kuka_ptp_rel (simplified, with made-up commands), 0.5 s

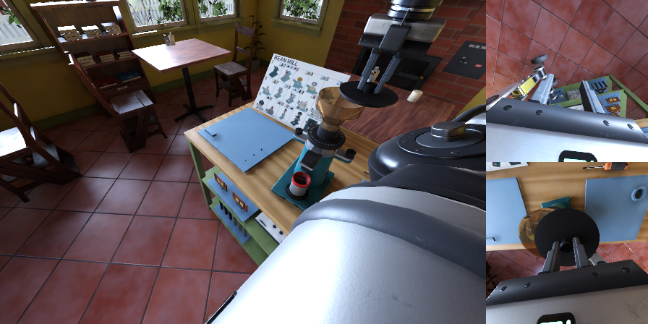R joints 58 123 -46 106 -69 101 -108, 205 -540 1169, 0 0 -100, -99 -15 0, 24. L joints 70 62 -69 124 -96 98 -60, 361 240 1003, -1 0 -100, 87 -50 -1, 52. Torso joints 471. Base. Head -42 47. Camera 101 -53 1343, 51 -46 -73, -67 -74 0

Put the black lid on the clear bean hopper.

R: PTP_REL {A1 -0.05, A2 -0.06, A3 0.04, A4 -0.03, A5 -0.02, A6 0.01, A7 0.03}
R: GRIP(14.7)
L: PTP_REL {A1 0.00, A2 -0.03, A3 -0.01, A4 -0.07, A5 -0.01, A6 0.00, A7 -0.03}
SET_base({forward 41.1, left 0.0, turn_left -0.04})
